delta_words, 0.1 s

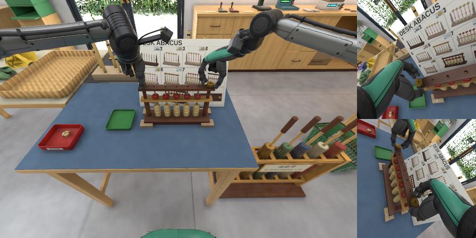R 116 282 438, 0 100 0, -74 0 67, 35, tips 15 22 124, 24 72 125, 7 72 125, -10 41 65, -21 39 59. L -134 281 438, 1 100 0, 29 -1 -96, 35, tips 15 -22 124, 24 -72 125, 6 -72 125, -10 -40 66, -22 -39 59. Base. Camera 475, 0 74 68, 100 0 0

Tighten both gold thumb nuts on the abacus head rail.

R right 1 away 1 ccw 26 tipleft 1 close 1t500500500i500499500m500500500r500500499l501500499 L right 1 ccw 26 tipleft 1 open 1t500500500i500499501m500499500r500500500l500500500 B500500500
